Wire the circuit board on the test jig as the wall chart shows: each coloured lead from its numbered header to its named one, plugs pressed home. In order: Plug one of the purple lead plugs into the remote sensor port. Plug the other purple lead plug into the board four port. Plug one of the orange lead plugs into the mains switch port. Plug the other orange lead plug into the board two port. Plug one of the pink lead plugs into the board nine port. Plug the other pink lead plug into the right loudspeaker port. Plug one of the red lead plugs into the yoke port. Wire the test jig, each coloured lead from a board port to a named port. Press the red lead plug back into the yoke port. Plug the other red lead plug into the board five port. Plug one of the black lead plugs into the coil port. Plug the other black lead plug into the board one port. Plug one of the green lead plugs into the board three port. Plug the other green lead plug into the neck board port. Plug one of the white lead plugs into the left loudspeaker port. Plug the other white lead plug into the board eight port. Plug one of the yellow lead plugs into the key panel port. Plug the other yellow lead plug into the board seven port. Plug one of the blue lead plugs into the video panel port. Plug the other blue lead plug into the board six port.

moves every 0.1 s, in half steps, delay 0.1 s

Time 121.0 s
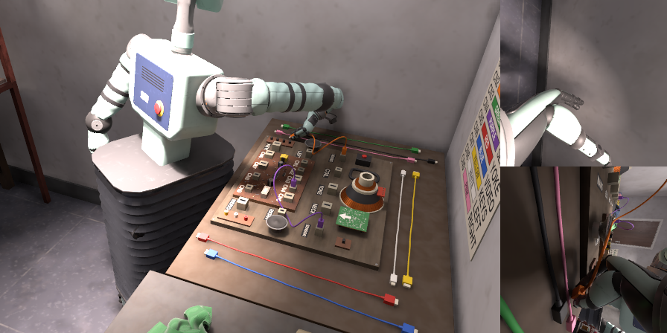C535 R550702592432571519473500404006t504523605i514544606m505538553e560638547 L405757611573465559517426435081t513510603i518411604m503410605e371686581

Rt501498500i500502500
Rt501498500i500502500
Rt502496500i499507500m500500501
Rt505495499i499512499m500501503
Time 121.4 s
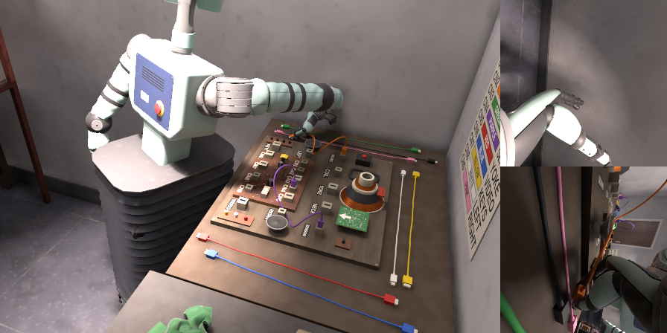C535 R550702593432571519473500404010t505520605i514547606m505538553e560638547 L405757611573465559517426435081t513510603i518411604m503410605e371686581

Rt506498499m500499505
Rt505502499m500499503
Rt503504500i500502501m500498504
Rm500499504
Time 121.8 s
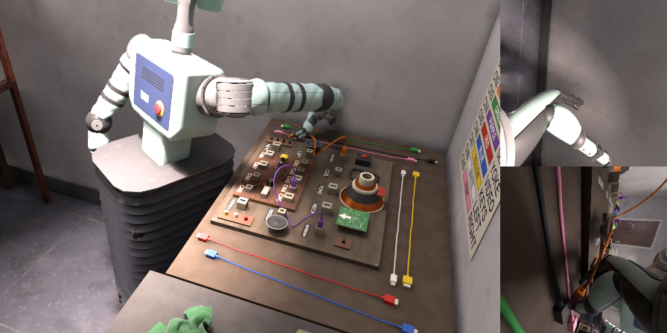C535 R550702593432571519473500404017t511518604i513558605m505537558e560638547 L405757611573465559517426435081t513510603i518411604m503410605e371686581

Rt502503500m500500504
R499494499m500500502
R499490499t502502500m500500501
R497474497m500500501
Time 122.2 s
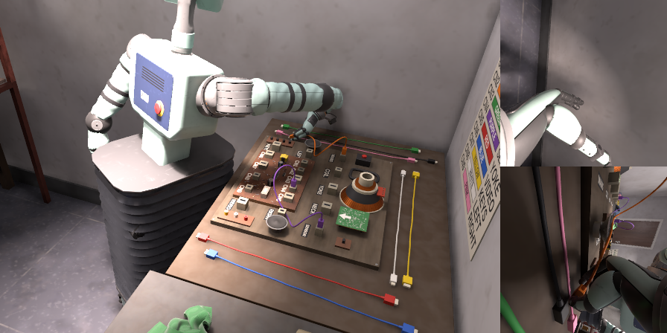C535 R550701593432571519473500404014t512521605i513558606m505536562e560638547 L405757611573465559517426435081t513510603i518411604m503410605e371686581

R497456497
R499450499t499500500
R499454499t499499500
R497468497
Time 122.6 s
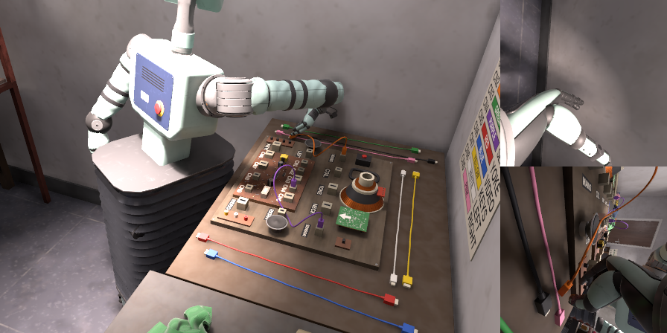C535 R550693593432571519473501404013t513522605i513558606m505536562e562632544 L405757611573465559517426435081t513510603i518411604m503410605e371686581

R499482499
hold
R499496499
hold
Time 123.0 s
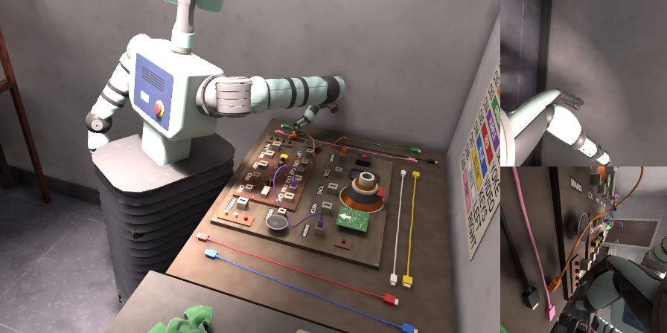C535 R550690593432571519473500404014t513521605i513558606m505536562e563631544 L405757611573465559517426435081t513510603i518411604m503410605e371686581

hold
R499480499t500499500i500501500
R499460499
R497432497
R494406497
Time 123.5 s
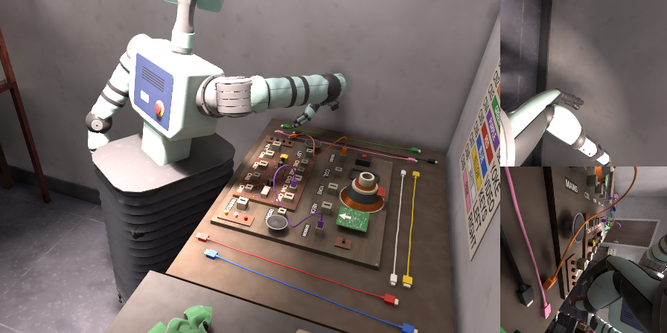C535 R550684593432571519473500404015t513520605i513558606m505536562e564625542 L405757611573465559517426435081t513510603i518411604m503410605e371686581

R490392493
R482390487
R462398478
R442412467
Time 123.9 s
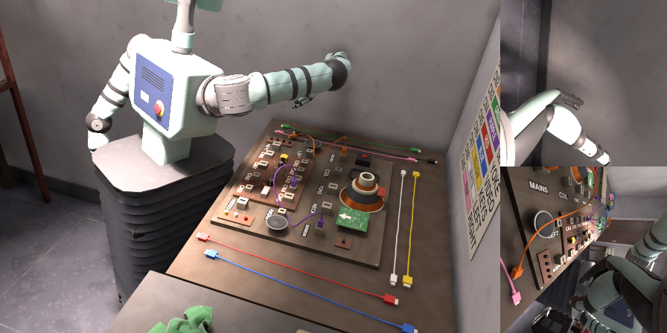C535 R548664591433571519473501404015t512520605i513559606m505536562e565615538 L405757611573465559517426435081t513510603i518411604m503410605e371686581

R426434455
R413458448
R406474444499498504500
R402486442
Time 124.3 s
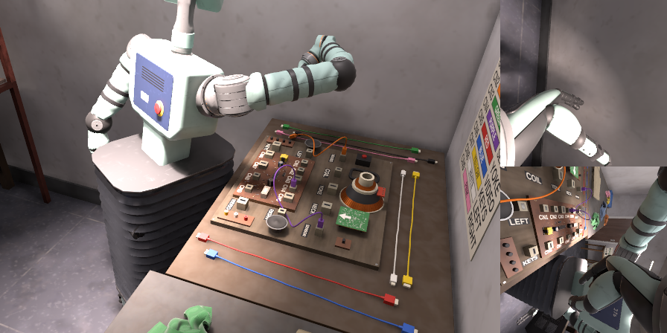C535 R530649581433572519473501404015t512520605i513559606m505536562e569612524 L405757611573465559517426435081t513510603i518411604m503410605e371686581

R403492444
R409496446499500501500
R434498461
R461498477
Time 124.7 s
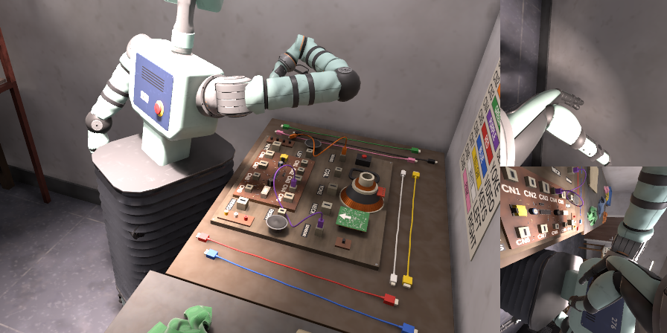C535 R512648571433571519474501404015t512520605i513559606m505536562e570615519 L405757611573465559517426435081t513510603i518411604m503410605e371686581

R482498490
hold
hold
R497496497
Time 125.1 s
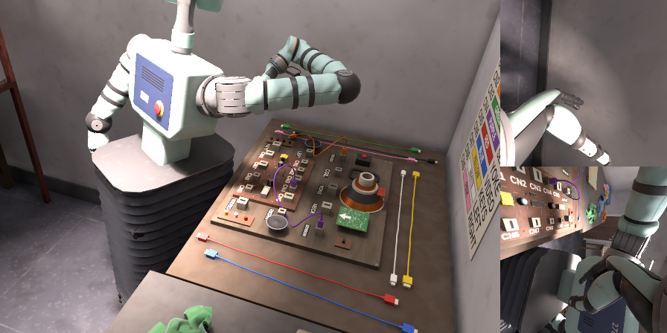C535 R507648568432571519474500404015t512520605i513559606m505536562e570616518 L405757611573465559517426435081t513510603i518411604m503410605e371686581

R496484496e497502497 L500488500e500492500
R497468497e492494497 L501470501501500499500e497474497
R496456499501500499500e489480497 L500456500e493460493
R494450497e489474497 L499450499e487454493
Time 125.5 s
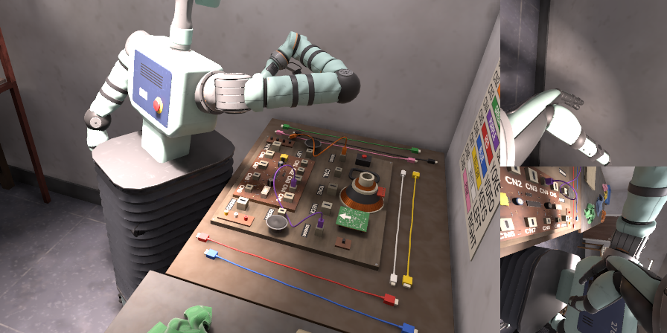C535 R507641568432571519474500404015t512520605i513559606m505536562e568614517 L405751612573465559516426435081t513510603i518411604m503410605e370680580

R499450499e487470496 L496450499e485454493
R501460501e489470497 L497458500e492460494
R501476501499500501500e489478497 L499472499e506472497
Re494494497 L499488496499500501500
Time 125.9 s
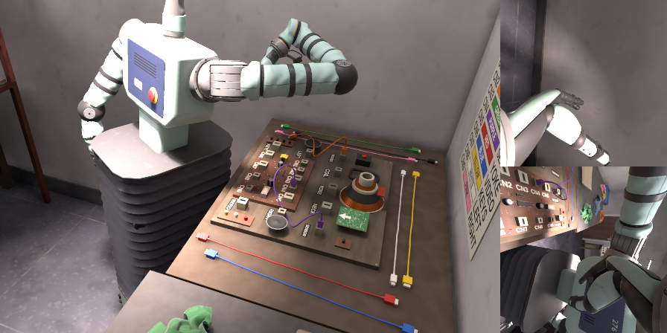C535 R507633568432571518474500403015t512520605i513559606m505536562e566608517 L405743611573465559516426435081t513510603i518411604m503410605e369672579

R500498500 L499498499
hold
hold
hold
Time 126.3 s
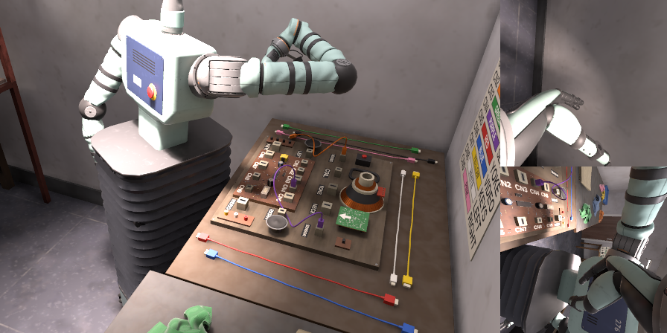C535 R507633568432571518474500404015t512520605i513559606m505536562e566608517 L405743611573466559517425436081t513510603i518411604m503410605e369671579

R506482503501502499500
R520472512500504497500
R549476528497508491500
R577486545497512489500
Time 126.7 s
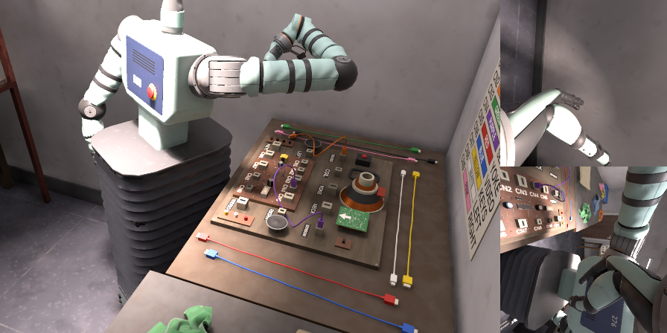C535 R513629571435573520470500404015t512520605i513559606m505536562e565604518 L405743611573465559517426435081t513510603i518411604m503410605e369671579

R591508554496514487500
R593530555495516486500
R587552552496514487500
R579568546496512487500
